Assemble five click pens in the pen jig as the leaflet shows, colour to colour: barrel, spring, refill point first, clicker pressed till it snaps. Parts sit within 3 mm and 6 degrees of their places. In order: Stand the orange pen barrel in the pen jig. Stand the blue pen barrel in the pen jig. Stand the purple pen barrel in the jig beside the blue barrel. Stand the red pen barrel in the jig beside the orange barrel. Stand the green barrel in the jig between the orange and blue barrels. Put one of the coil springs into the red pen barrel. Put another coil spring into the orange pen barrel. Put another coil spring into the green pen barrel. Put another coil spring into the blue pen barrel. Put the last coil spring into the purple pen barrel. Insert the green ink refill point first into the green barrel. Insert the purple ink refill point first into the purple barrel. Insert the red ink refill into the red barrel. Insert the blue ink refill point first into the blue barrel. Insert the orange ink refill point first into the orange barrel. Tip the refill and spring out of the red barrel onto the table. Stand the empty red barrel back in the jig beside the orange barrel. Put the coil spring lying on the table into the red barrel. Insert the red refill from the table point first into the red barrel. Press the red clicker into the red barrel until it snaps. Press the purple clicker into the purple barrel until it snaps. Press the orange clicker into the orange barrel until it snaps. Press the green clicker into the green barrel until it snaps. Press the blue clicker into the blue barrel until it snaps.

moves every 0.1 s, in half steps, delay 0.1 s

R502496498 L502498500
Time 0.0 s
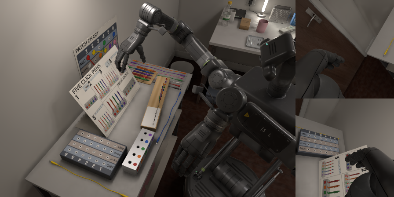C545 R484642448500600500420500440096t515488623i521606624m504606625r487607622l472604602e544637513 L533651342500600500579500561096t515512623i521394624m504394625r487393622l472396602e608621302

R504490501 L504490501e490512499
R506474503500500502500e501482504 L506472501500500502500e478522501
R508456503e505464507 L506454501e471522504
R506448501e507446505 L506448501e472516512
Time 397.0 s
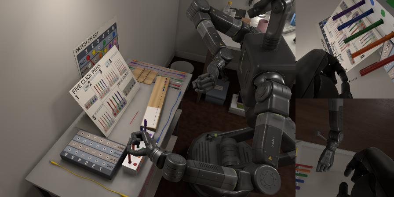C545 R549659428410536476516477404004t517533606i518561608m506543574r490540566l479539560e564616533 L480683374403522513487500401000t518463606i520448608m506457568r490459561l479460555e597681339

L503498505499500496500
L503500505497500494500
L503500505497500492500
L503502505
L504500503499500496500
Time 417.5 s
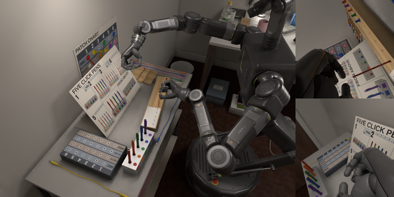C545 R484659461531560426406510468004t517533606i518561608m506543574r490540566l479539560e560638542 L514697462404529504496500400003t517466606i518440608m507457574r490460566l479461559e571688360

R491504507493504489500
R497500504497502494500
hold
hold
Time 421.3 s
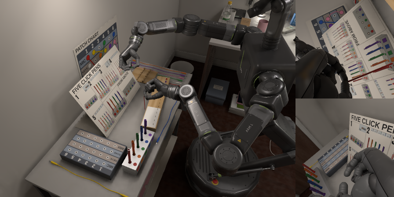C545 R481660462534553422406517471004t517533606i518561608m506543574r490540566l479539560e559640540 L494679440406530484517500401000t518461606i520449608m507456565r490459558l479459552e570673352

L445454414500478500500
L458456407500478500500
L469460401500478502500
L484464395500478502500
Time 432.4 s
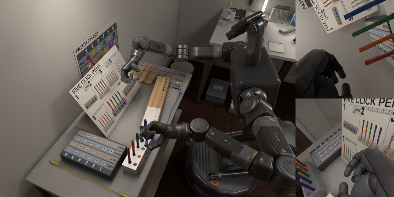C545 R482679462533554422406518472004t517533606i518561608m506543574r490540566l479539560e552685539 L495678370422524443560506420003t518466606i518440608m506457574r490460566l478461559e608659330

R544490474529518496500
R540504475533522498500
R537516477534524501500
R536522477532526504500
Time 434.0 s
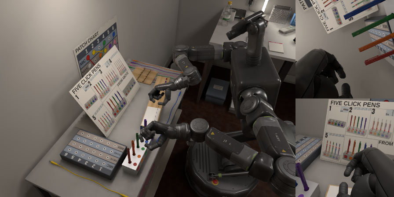C545 R510693438462577449409481538004t517533606i518561608m506543574r490540566l479539560e550682530 L495678370422524443560506420003t518466606i518440608m506457574r490460566l478461559e607659330

R563522466468496526500e508550485
R565524470464492523500e514556488
R562528476465490521500e517560496
R559534482463488517500e524572503
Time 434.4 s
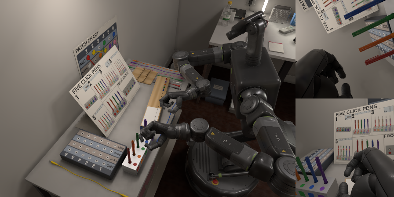C545 R523698429449553432414471541004t517533606i518561608m506543574r490540566l479539560e551692527 L495678370422524443560506420003t518466606i518440608m506457574r490460566l478461559e607659330

R552542489466488513500e535588511
R541548498468488512500e546596520
R528546502475490509500e545584522
R520536503483494506500e538562517
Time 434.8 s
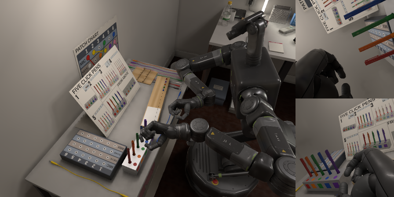C545 R533705426451530418414472541004t517533606i518561608m506543574r490540566l479539560e558708529 L495678370422524443560506420003t518466606i518440608m506457574r490460566l478461559e607659330

R512524504490496503500e527542512
R505498507501500496500e495498493 L505496511 B499500498
hold
L503488510
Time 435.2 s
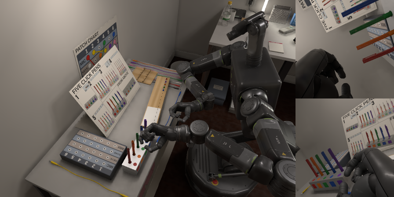C545 R534707424452524416414470541004t517533606i518561608m506543574r490540566l479539560e560712531 L495679369422524442560506421003t518466606i518440608m506457574r490460566l478461559e607660329

hold
hold
R500498500500500500500e495492493
Re489484492
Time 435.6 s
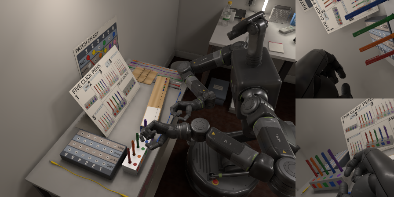C545 R535706425452524416413471541004t517533606i518561608m506543574r490540566l479539560e560712530 L496678371422524443560506420003t518466606i518440608m506457574r490460566l478461559e607660330

Re487476492
R502498500e489478494
hold
hold
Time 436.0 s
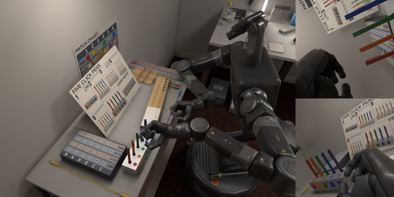C545 R535705425452524415413471541004t517533606i518561608m506543574r490540566l479539560e558708529 L495678371422524442560506420003t518466606i518440608m506457574r490460566l478461559e607659330

hold
hold
Re494490497
Re483464492
Re472438486
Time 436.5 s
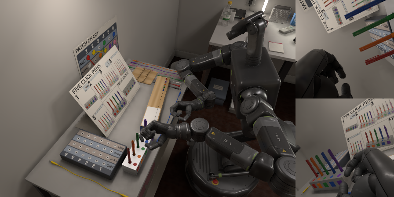C545 R535706425452524415413471541004t517533606i518561608m506543574r490540566l479539560e557707529 L495678370422524442560506420003t518466606i518440608m506457574r490460566l478461559e607659330

Re470424482
Re473422478
Re477422475
Re483434475
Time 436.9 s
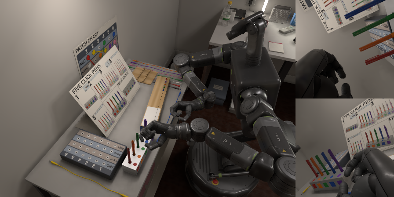C545 R535705425452524415413471541004t517533606i518561608m506543574r490540566l479539560e552694526 L495678370422524442560506420003t518466606i518440608m506457574r490460566l478461559e607659330

L502498502
hold
hold
R503492496506496499500
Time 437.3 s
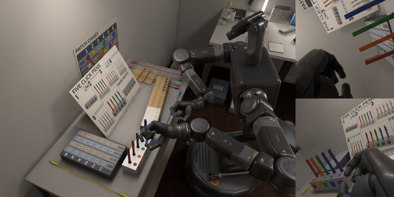C545 R535705425452524415413471541004t517533606i518561608m506543574r490540566l479539560e550685524 L495678370422524442560506420003t518466606i518440608m506457574r490460566l478461559e607659330

R506486489513492496500e497488504
R509476481519486493500e499488508
R509472475523484491500e499488508
R510466471527480492500e497480506
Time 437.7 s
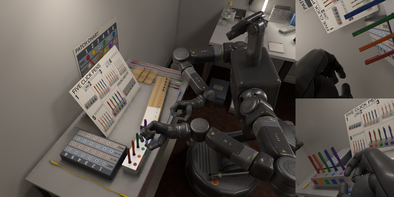C545 R536704423457531415411471534004t517533606i518561608m506543574r490540566l479539560e549684525 L495678370422524442560506420003t518466606i518440608m506457574r490460566l478461559e607659330

R511464467530478490500e498476500
R511464465532478490500e497474494
R511462465532478490500e495468489
R513464465532476488500e496452481
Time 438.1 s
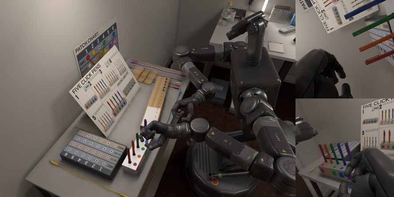C545 R538698416472551419405472515004t517533606i518561608m506543574r490540566l479539560e549679525 L495678370422524442560506420003t518466606i518440608m506457574r490460566l478461559e607659330

R511464465532476488500
R511464465532478488500
R514468472528478490500e506420475
R518486500511482493500e503454508
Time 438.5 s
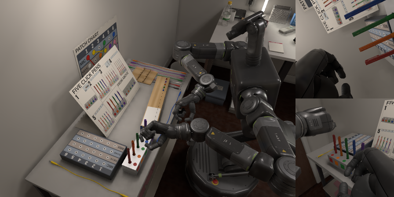C545 R540692409489569429402479495004t517533606i518561608m506543574r490540566l479539560e548668521 L495678370422524442560506420003t518466606i518440608m506457574r490460566l478461559e607659330

R519510537493488495500e499508550
R517534567476496499500e499570583
R516540575467500502500e508594590
R513530552476502501500
